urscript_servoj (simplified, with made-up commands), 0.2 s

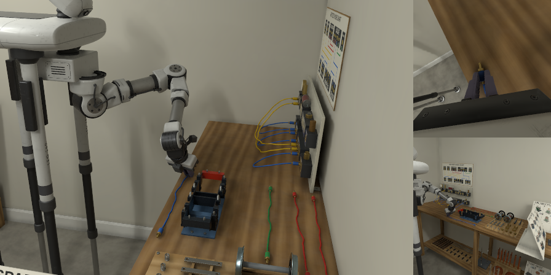R joints -46 102 112 131 109 98 -158, 620 32 16, 18 55 -82, 95 -32 0, 12. Torso joints 684. Base. Camera 892 -1310 717, -14 92 -37, 98 17 4
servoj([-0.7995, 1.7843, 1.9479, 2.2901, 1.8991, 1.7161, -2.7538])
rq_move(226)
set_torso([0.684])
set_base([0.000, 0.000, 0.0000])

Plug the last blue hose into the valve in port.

servoj([-0.8157, 1.8083, 1.9117, 2.3021, 1.8670, 1.7231, -2.7394])
rq_move(254)
